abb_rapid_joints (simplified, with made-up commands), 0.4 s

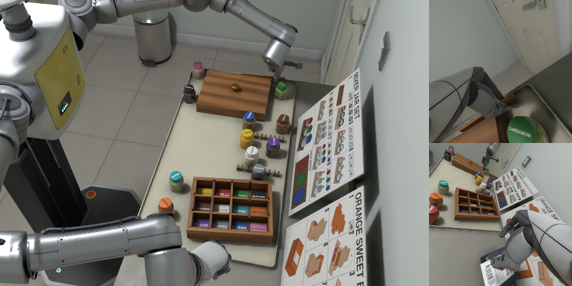R joints 72 90 -73 98 124 -53 -41, 614 -443 194, -1 0 -100, 57 82 -1, 32, tips 13 17 134, 16 84 135, 7 47 80, -11 44 72. L joints 79 50 -96 53 -112 83 -66, 729 449 37, 0 6 -100, -1 -100 -6, 0, tips 17 -39 135, 17 -59 136, 7 -47 80, -11 -44 71. Torso joints 747. Base. Camera 694 -827 1099, -11 64 -76, 99 16 0
T_ROB_R: MoveAbsJ [72.0,90.3,-73.4,98.5,123.7,-52.8,-40.5], v10, fine, tool0;
T_ROB_R: g_MoveTo 31.6;
T_ROB_R: Set_thumb [13.1,17.4,134.1];
T_ROB_R: Set_index [16.1,83.7,135.4];
T_ROB_R: Set_middle [6.9,46.8,80.1];
T_ROB_R: Set_ring [-10.6,43.7,71.7];
T_ROB_L: MoveAbsJ [79.3,50.1,-96.3,52.7,-112.0,83.2,-66.0], v10, fine, tool0;
T_ROB_L: g_MoveTo 0.0;
T_ROB_L: Set_thumb [16.7,-39.4,134.6];
T_ROB_L: Set_index [17.4,-58.7,136.5];
T_ROB_L: Set_middle [6.8,-47.0,80.1];
T_ROB_L: Set_ring [-10.5,-43.7,71.0];
Set_torso [747.1];
Set_base [0.0,0.0,0.0];

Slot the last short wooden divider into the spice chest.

T_ROB_R: g_MoveTo 31.5;
T_ROB_R: Set_thumb [13.3,17.5,134.2];
T_ROB_R: Set_index [16.1,83.8,135.4];
T_ROB_R: Set_middle [7.0,46.9,79.6];
T_ROB_R: Set_ring [-10.6,43.9,71.8];
T_ROB_L: MoveAbsJ [80.1,50.8,-96.3,53.6,-111.8,84.0,-66.3], v30, fine, tool0;
T_ROB_L: Set_thumb [19.8,-67.6,122.1];
T_ROB_L: Set_index [23.3,-29.9,121.6];
T_ROB_L: Set_middle [6.8,-47.0,75.2];
T_ROB_L: Set_ring [-10.5,-43.7,66.9];
Set_base [0.1,0.0,0.0];
